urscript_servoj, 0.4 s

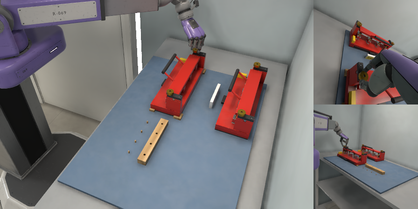R joints -48 87 193 -36 -78 79, 605 468 126, 0 0 -100, 90 -44 0, 2, tips 12 31 121, 17 65 123, 7 33 70, -8 29 64, -17 31 57. Torso joints 668. Base. Camera 943 -554 820, -33 64 -69, 89 46 0
servoj([-0.8400, 1.5121, 0.193, -0.6277, -1.3539, 1.3826])
rq_move(249)
set_thumb([0.012, 0.031, 0.121])
set_index([0.017, 0.065, 0.123])
set_middle([0.007, 0.033, 0.070])
set_ring([-0.008, 0.029, 0.064])
set_little([-0.017, 0.031, 0.057])
set_torso([0.668])
set_base([0.000, 0.000, 0.0000])

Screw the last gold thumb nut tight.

servoj([-0.8511, 1.5148, 0.220, -0.6377, -1.5126, 1.5819])
rq_move(255)
set_thumb([0.027, 0.062, 0.106])
set_index([0.021, 0.032, 0.109])
set_middle([0.007, 0.032, 0.070])
set_ring([-0.008, 0.029, 0.063])
set_little([-0.016, 0.031, 0.058])
set_base([0.000, 0.000, 0.0004])
